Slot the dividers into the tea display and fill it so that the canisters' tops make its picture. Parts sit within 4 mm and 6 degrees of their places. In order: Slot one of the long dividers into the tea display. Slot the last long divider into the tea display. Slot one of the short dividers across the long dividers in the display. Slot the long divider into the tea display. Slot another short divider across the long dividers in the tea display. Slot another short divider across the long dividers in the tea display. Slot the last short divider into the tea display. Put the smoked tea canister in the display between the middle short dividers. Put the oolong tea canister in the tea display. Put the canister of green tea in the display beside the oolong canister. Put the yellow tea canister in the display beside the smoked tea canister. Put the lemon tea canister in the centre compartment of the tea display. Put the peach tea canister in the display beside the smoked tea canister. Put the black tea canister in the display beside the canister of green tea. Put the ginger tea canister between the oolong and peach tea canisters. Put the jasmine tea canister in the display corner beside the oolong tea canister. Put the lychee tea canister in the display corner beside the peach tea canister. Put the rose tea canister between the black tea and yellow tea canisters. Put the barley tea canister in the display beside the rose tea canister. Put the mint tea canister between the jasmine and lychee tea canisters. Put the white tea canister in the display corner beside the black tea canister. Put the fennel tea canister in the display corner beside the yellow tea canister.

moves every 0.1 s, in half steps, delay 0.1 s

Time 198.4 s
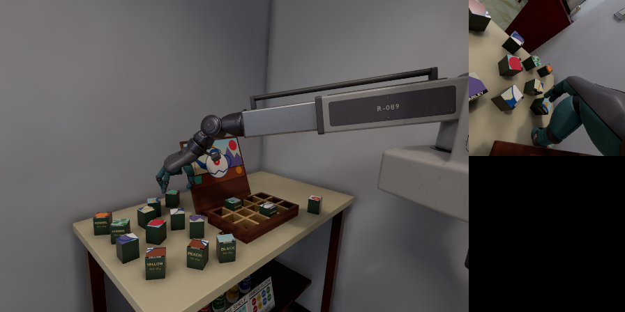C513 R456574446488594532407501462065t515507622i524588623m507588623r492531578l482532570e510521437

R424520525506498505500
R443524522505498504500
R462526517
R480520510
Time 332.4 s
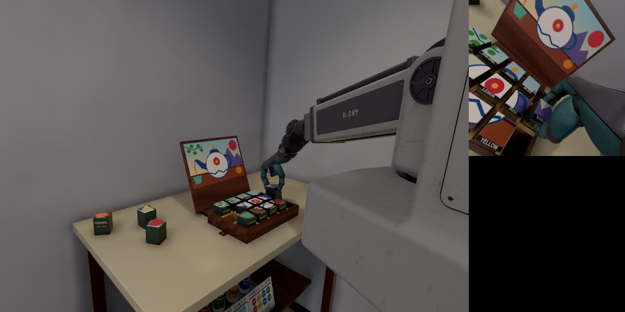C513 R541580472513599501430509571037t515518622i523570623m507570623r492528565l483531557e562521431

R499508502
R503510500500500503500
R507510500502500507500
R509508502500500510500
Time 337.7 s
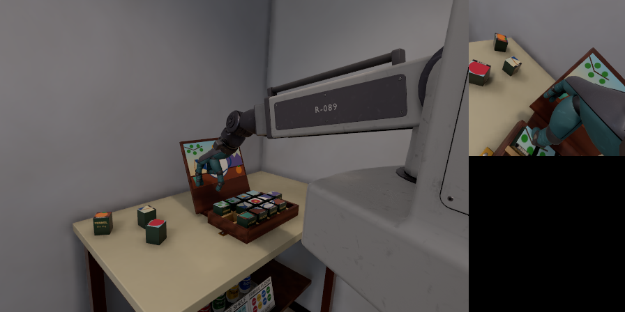C513 R482571445501600499420502560064t515508622i524588623m507588623r492531578l482532570e524516413

R393510473
R394516476500502503500
R394520478502504501500
R396520480502506501500
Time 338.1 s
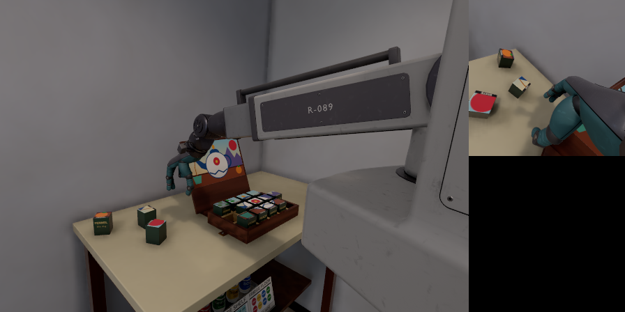C513 R460574439501600499420501560064t515508622i524588623m507588623r492531578l482532570e504518410

R403520483
R418520486500504503500
R442522491
R462522494502502501500
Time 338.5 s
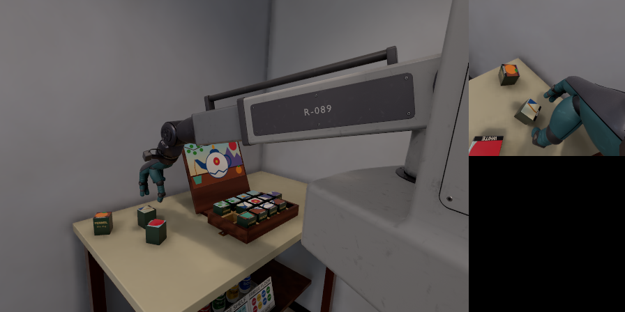C513 R440578435500600500422501563064t515508622i524588623m507588623r492531578l482532570e485522407

R482516497
R494510498
hold
hold
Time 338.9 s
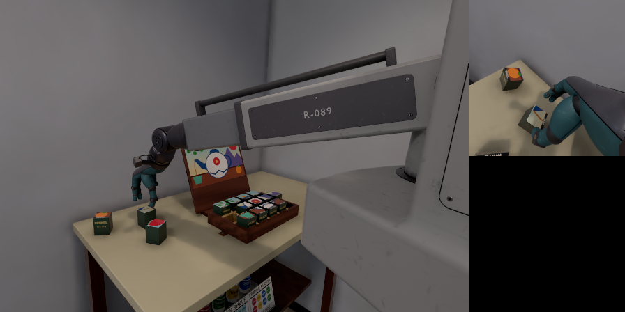C513 R436581434500600500423500563064t515508622i524588623m507588623r492531578l482532570e480525405

hold
R500508503t500502500i500498500m499497500
R500518503t500503500i500496500m499495500
R500526503t500503500i500496500
R500528503500502500500t500503500i500496500m500495500
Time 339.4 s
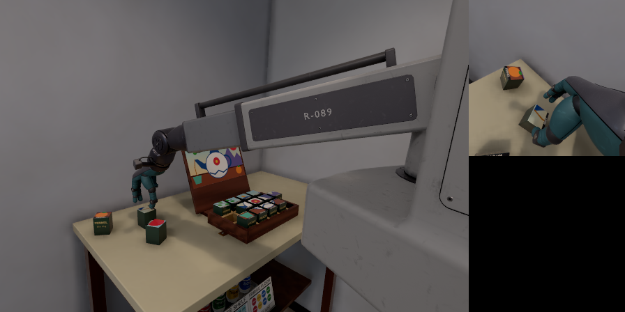C513 R436583435500600500423500563061t515509622i524586623m506585623r492531578l482532570e480527406

R502526501t500503500i500496500m500495500
R502522501i500496500m500495500
R502514501t500503500i500496500m500495500
R500510503t500503500i500496500m500495500
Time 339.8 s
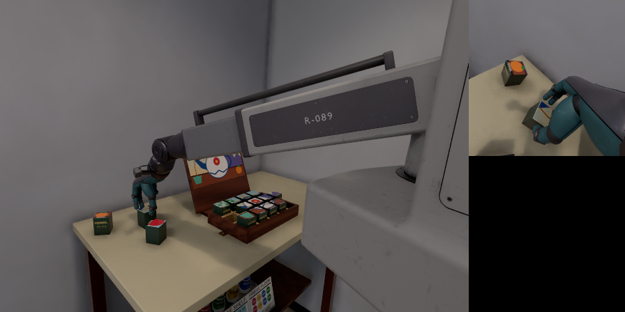C513 R436588435500600500423500564052t515513622i524581623m506579623r492531578l482532570e480532406

Rt500503500i500496500m500495500
Rt500503500i500495500m500495500
R502500501t500503500i500494500m500495500
Rt500503500i500494500m500495500
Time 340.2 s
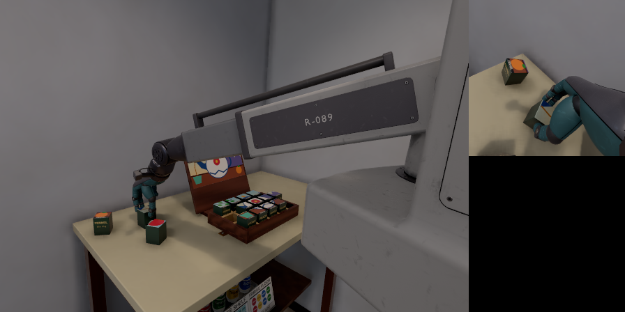C513 R436590435500600500423500564043t515516622i524576623m506573623r492531578l482532570e480533406

Rt500504500i500494500m500497500
Rt500499500i500494500m500500499
Rt500503500i500498500m500498499
Rt500508499i499497499m500495499r500500498l501500499
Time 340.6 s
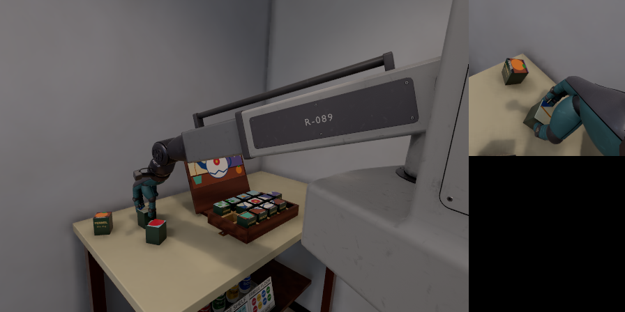C513 R436590435500600500423500564039t515516622i524570623m506571623r492531578l482532570e480533406

Rt501514498i499495499m500493499r500499496l501499496
Rt501514497m500493498l502499496
Rt501515497i499493499m500492498r500499496l502499496
Rr500499496l502500496
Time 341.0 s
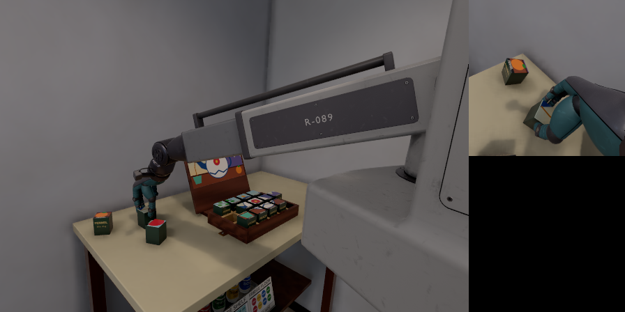C513 R436590435500600500423500564037t515517622i524570623m506570623r492530575l482532567e480533406

R502498501t501513498r500499496l501499496
R502490501m500493498r500499496l501499496
R503482502t501512498r500499496l500499496
R513478502500510500500i499494499r500499496
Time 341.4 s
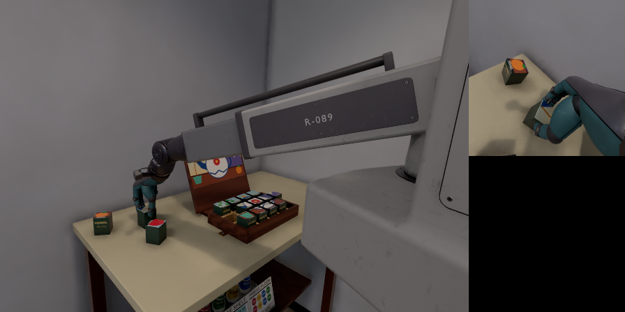C513 R436589435500600500423500564037t515517622i524570623m506569623r492529571l484531562e480532406

R529478501502520501500t501512498r500499496l500500498
R544476501503530500500t501511498m500494498r500499496l500501498
R554476501503536500500r500500496
R558478503503540500500t500511498l500501499
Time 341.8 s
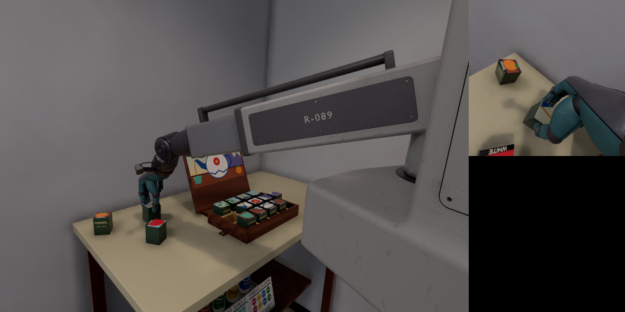C513 R442585435500600501432499573037t516517622i523570623m506569623r492528567l483530558e483528402

R560480503504542498500
R559482501504542498500
R557482500504540498500i500495499r500501498
R556482502502540497500
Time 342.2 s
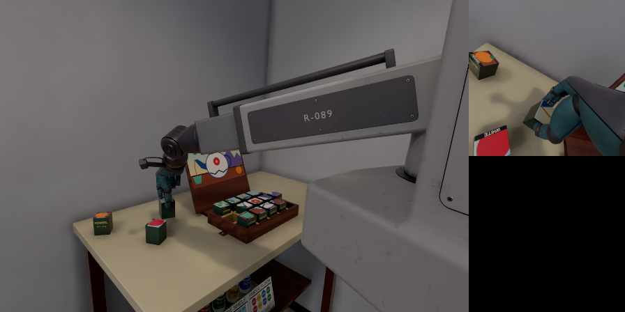C513 R454580435501600503456497590037t515517622i523569623m506569623r492528565l483531557e489525396

R558482503502540497500
R559482501502540497500
R559482501504542495500
R556482502504542495500
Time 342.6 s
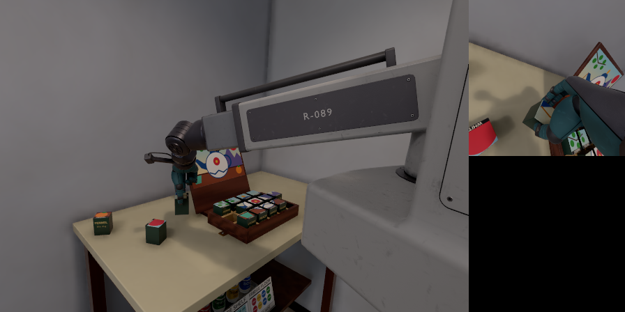C513 R466577435502600504483496598037t515517622i524569623m507569623r492529564l483531557e493522392

R556482502502540497500
R558482503501540496500
R558484503501540496500
R559484501501540496500
